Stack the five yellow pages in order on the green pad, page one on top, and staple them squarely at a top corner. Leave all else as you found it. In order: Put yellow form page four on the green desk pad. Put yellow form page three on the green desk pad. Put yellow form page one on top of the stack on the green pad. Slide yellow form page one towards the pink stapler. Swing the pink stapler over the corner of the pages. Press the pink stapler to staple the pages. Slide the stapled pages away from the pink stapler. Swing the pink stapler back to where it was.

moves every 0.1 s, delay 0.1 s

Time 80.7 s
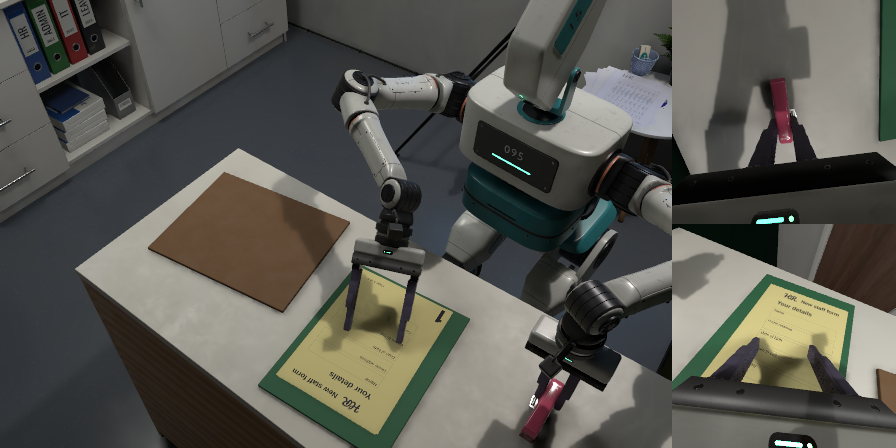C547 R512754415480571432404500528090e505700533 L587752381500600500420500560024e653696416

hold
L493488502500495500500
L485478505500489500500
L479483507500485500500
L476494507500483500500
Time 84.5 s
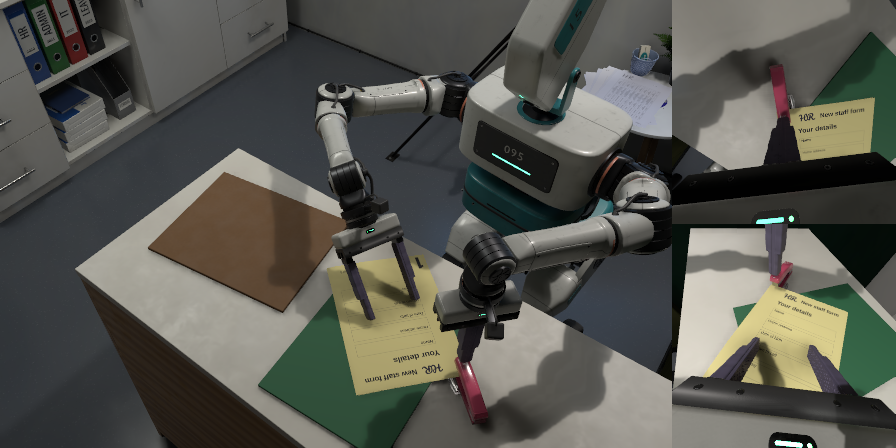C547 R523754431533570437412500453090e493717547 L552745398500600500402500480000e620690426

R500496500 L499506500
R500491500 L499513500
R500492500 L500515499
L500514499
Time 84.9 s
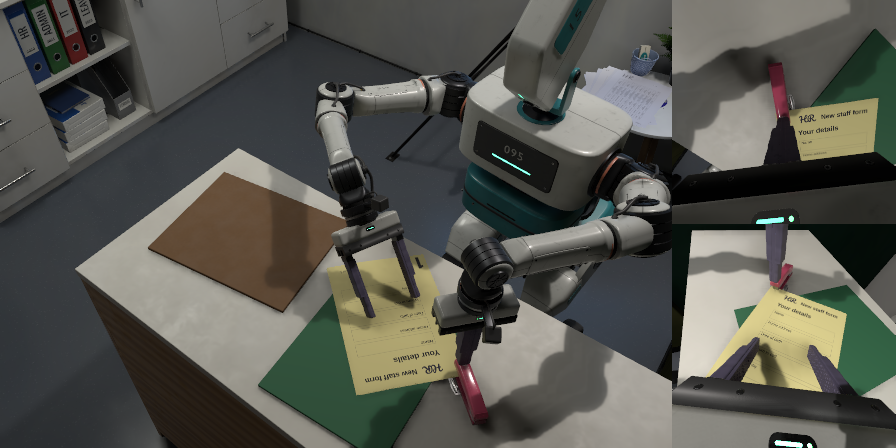C547 R523751431533571438412500453090e493716547 L551748398500600500402500480000e621691426

R500499499 L500515500
L500519500
L500524500
L500528500
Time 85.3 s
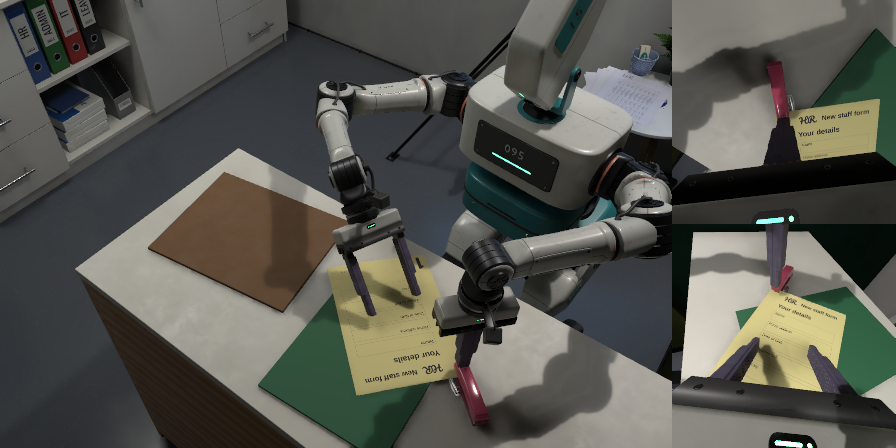C547 R523751431533571437412500453090e494715546 L551750399499600498402498480000e622691425

L500528499e499507497
hold
hold
hold
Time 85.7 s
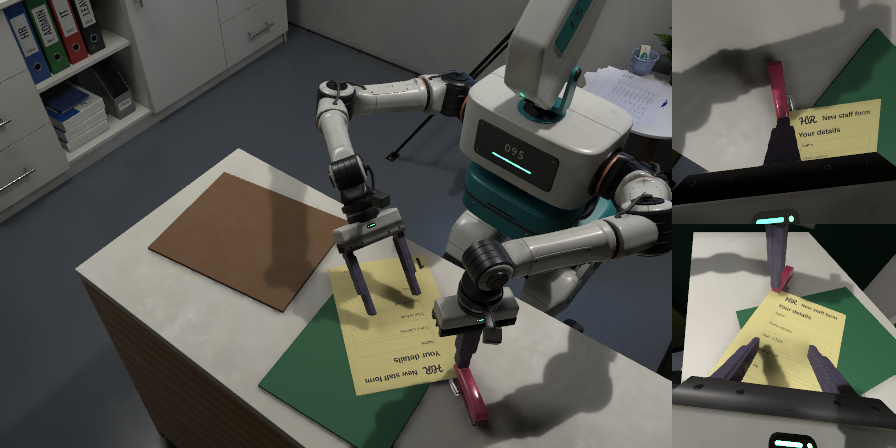C547 R523751431533571437412500453090e494715546 L551751399498600497402498480000e622691425

hold
R498503497
R497504496
R498504496 L500526499
hold
R499502497
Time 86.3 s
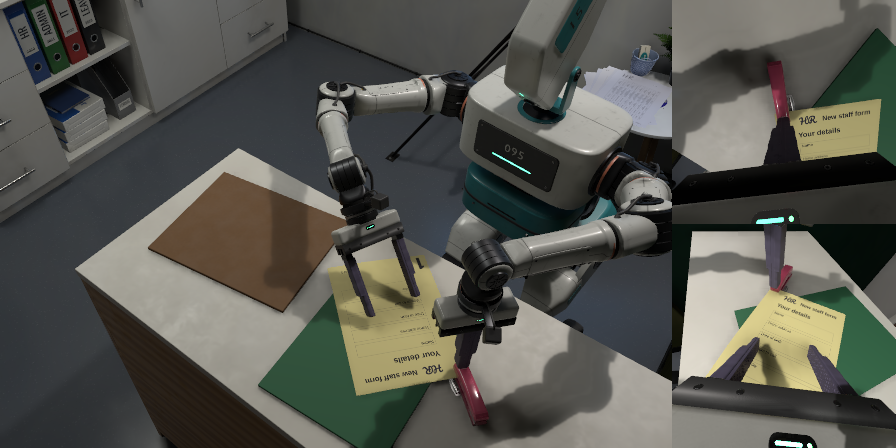C547 R523751431533571437412500453090e494716546 L551751399499600497402498480000e622691425

hold
L500525499
L500516499
L500504499
L500492499502500499500
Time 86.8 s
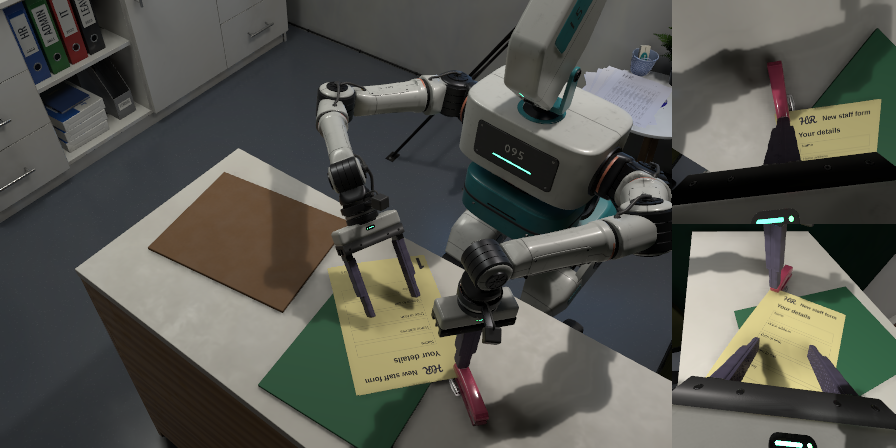C547 R523751430533571437412500453090e494716546 L551750399499600498402499480000e622691425

L500486500502500499540
L500484500501500500540
L499493501500500501540
L500500500500500500540
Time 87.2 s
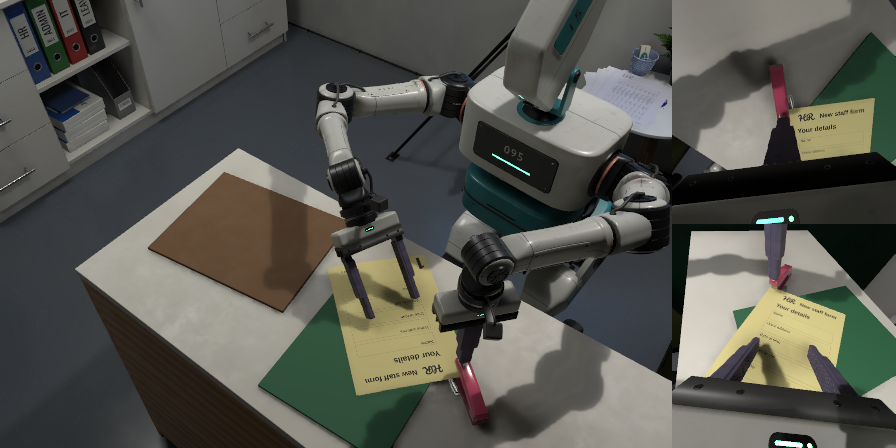C547 R522751430533571438412500453090e494716546 L551745398500600500402500480000e620690427

L500500500500500500531
hold
L500501499
R500505500 L502505490
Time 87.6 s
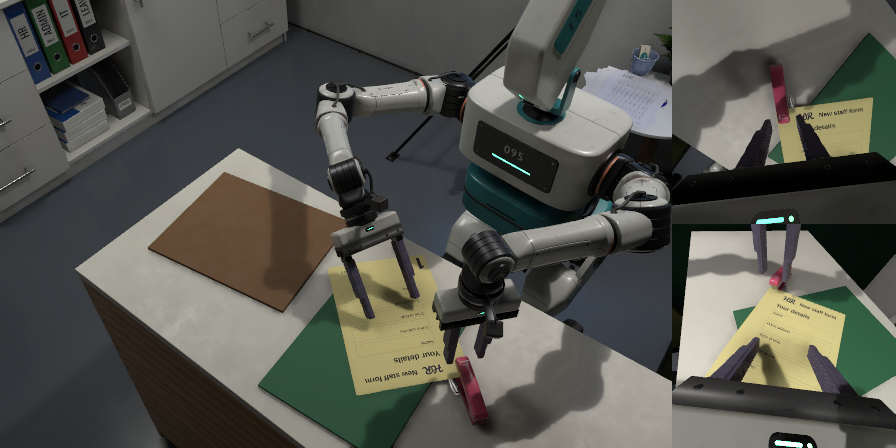C547 R522751430533571438412500453090e494716546 L551744399500600500402500479045e620689427

R500511500 L504509480
R500510500 L504515484
L502520494500500500460
R497503496501505500500e501494501 L500515499500500500460
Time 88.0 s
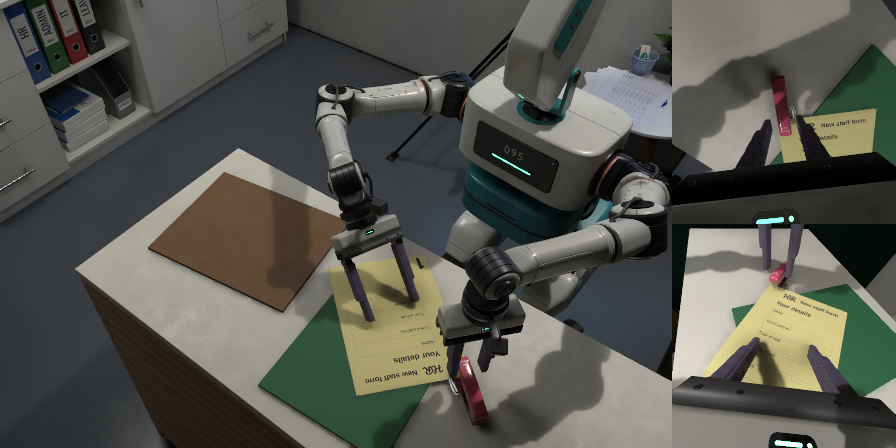C547 R522754430533570437412500453090e493717546 L552748393500600500402500479045e619692425

R494503491501512500500e502489500 L499506500500500500460
R492503489501516500500e503487499
R492503489501517500500e505484497 L500501500500500500460
R491503488501518500500 L500501500500500500490
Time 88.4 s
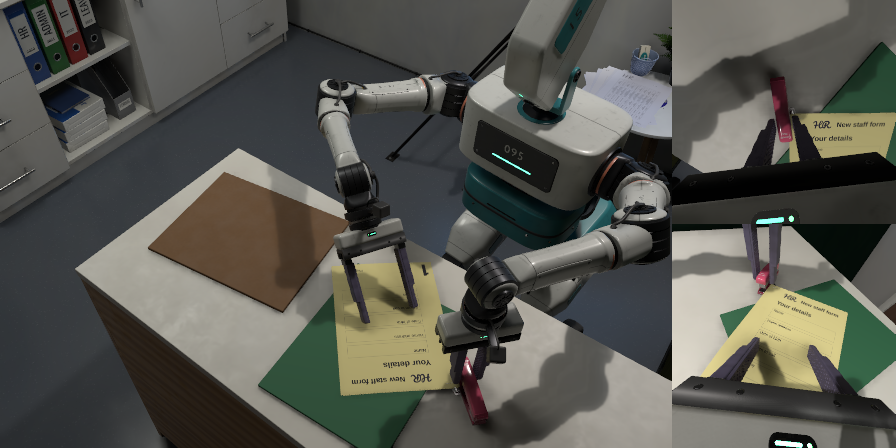C547 R520754427524570433406500467090e494713546 L553752393500600500402500479024e620693424

R491503488501518500500 L500501500500500500490
R491504486501517500500 L500501500500500500490
R491504484501517500500
R492504483501518500500
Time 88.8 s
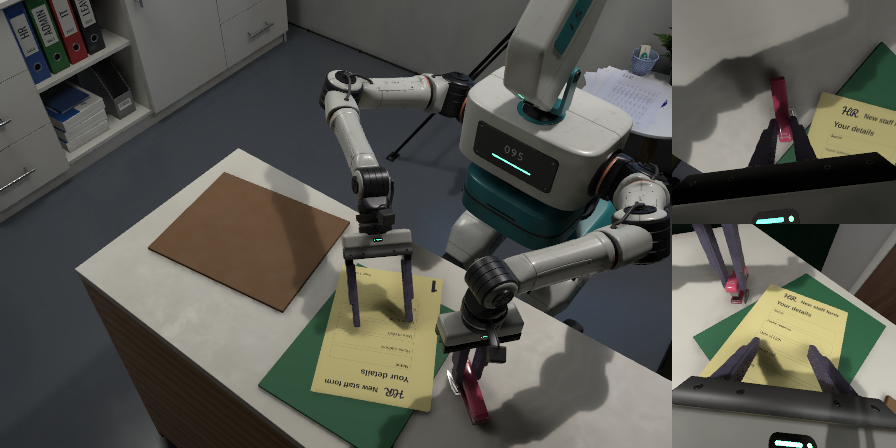C547 R517754421506571429400500492090e498706542 L553752393500600500402500479024e620694424

R491504482500518500500
R491504482500518500500
R491504483501517500500
R494504489501511500500
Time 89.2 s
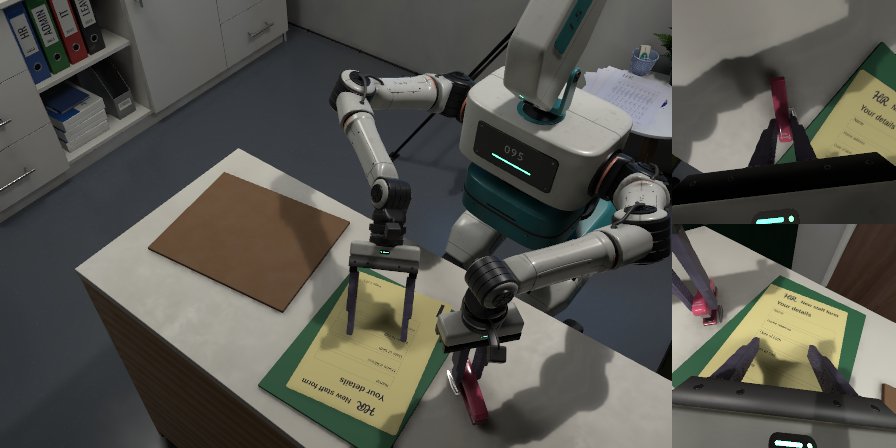C547 R513754413487570430402500519090e504700533 L553752393500600500402500479024e620694424

R497503496500505500500
R499490499
R499472499
R499459499
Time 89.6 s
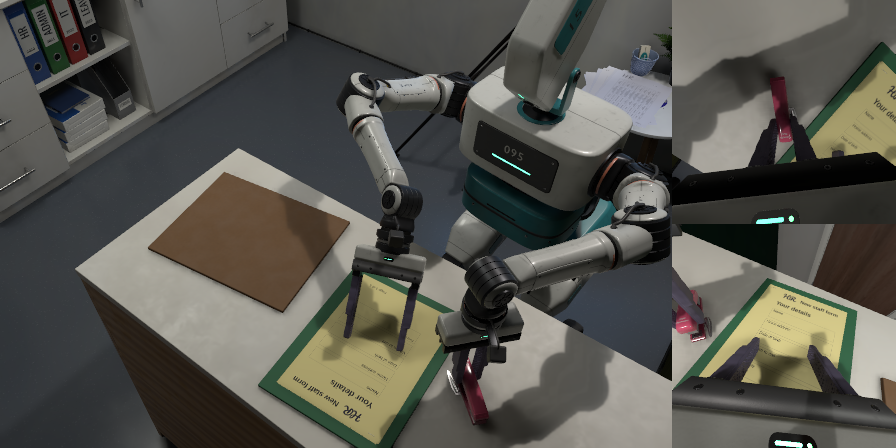C547 R512752411480571432404500529090e508699529 L553752393500600500402500479024e620694424

R500459500
R501459500
R500460500
R500474500
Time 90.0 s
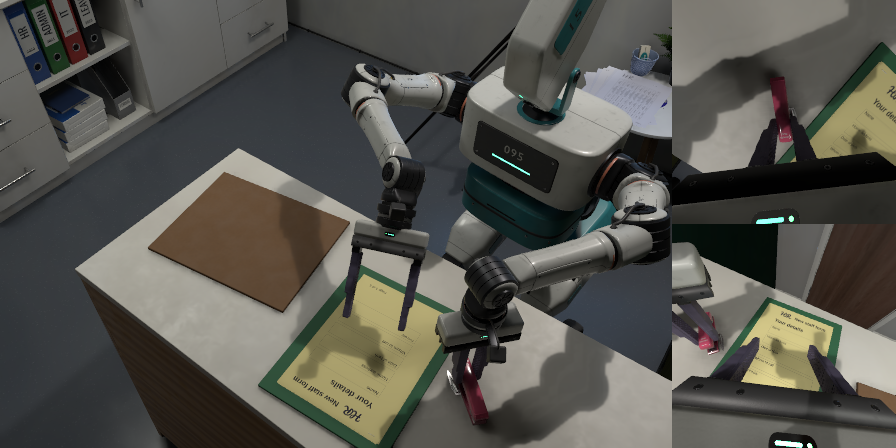C547 R512734411480571432404500529090e511693530 L553752393500600500402500479024e620694424

R500491500
R500500499
hold
R500501501 L500500500
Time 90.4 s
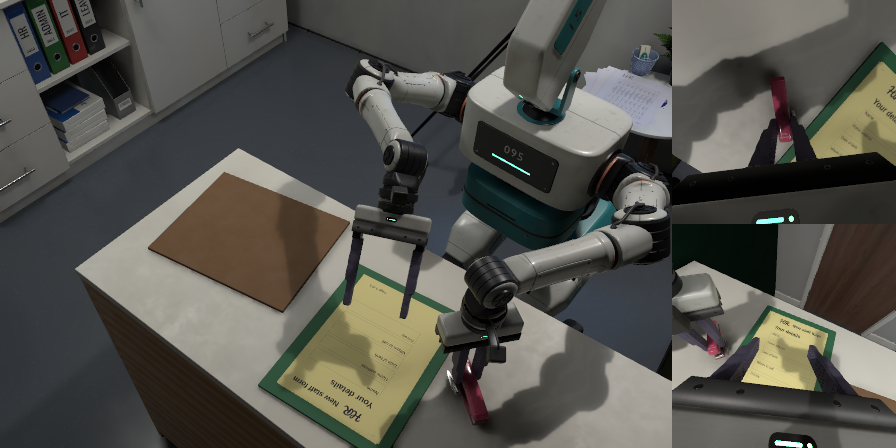C547 R512727411480571432404500529090e512691529 L553752393500600499402500479024e620694424

R496502517e491494517 L505491498501504500500
R491503537e480492536 L512480495501509500500
R489502549e476495546 L519481494500514500500
R489504550e479498547 L524491493499517500500
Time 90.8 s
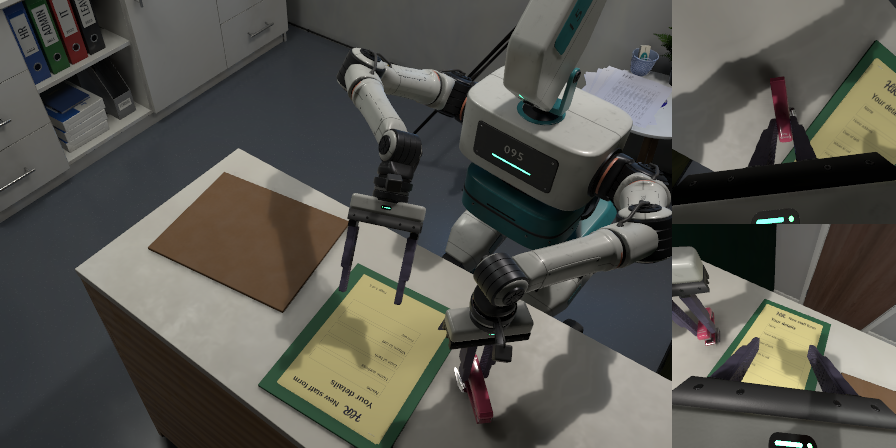C547 R509728421479570432404500529090e508689537 L556747391500600501401500489024e622692424

R489505549e482501547 L526499492500518500500
R489504550e484504547 L525499492500518500500
R489504550e487506547 L525500492500517500500
R489504549e490509547 L525500491500517500500
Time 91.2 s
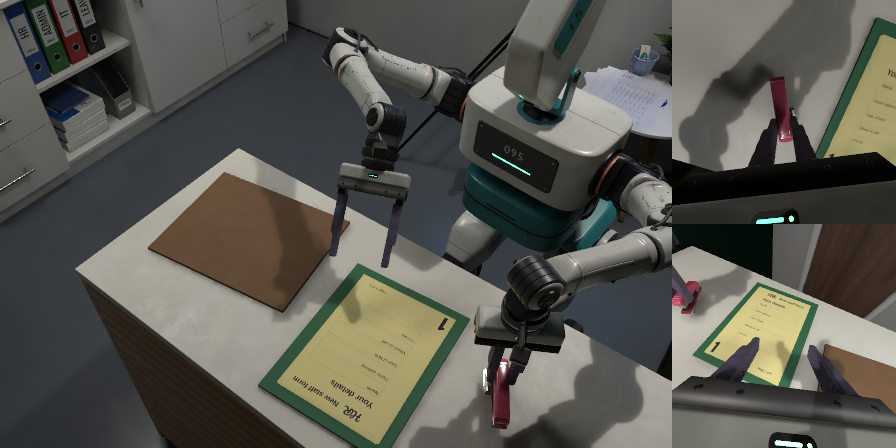C547 R504730443479570432404500529090e500689559 L567746388500600500401500517024e633691421

R489505549e493512547 L526500492500518499500
R488504550e495515548 L525499492500518499500
R488504550e498517548 L525499492500518500500
R489504550 L525500492500518500500
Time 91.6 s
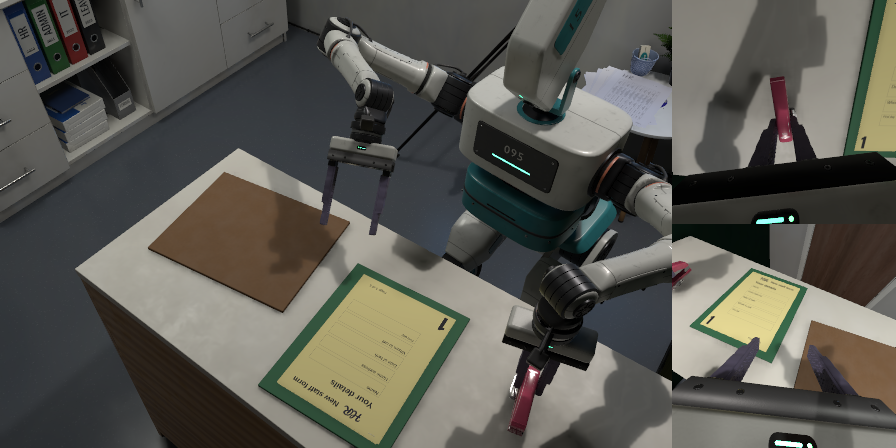C547 R500731466480570432404500529090e496695581 L579746384500600500410500543024e643692418

R489504549 L521508494500514500500
R488504549 L514517496500509500500
R488504549 L507517498500505499500
R489504549 L502509499500502500514
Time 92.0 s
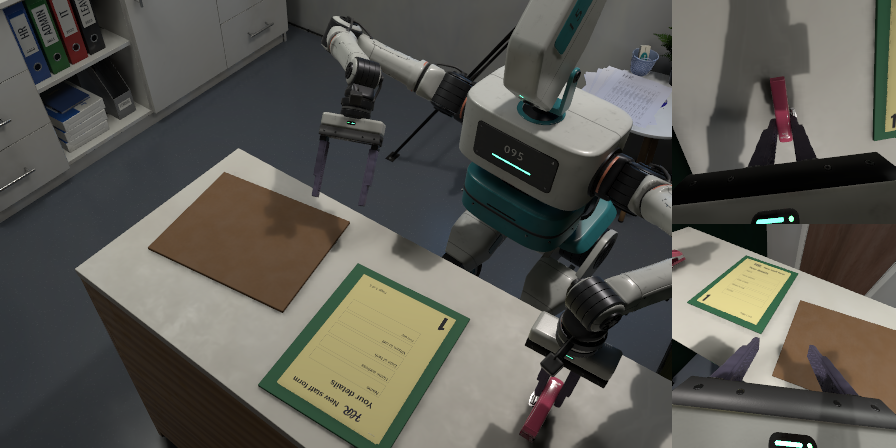C547 R495733487480570432404500529090e498706602 L587751381500600501419500559024e652695416

R492503533 L500503500
R497501512
hold
hold
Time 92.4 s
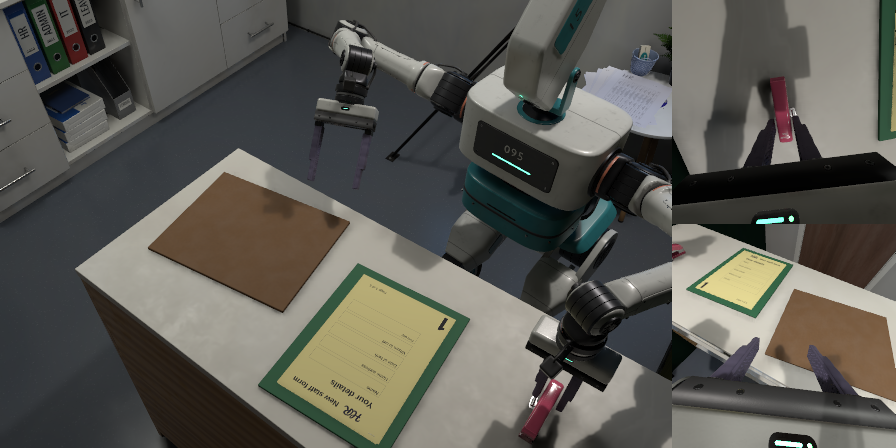C547 R493734499480570432404500528090e502715614 L587752381500600500420499560038e653696416

hold
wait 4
R500499501
R501498502
hold
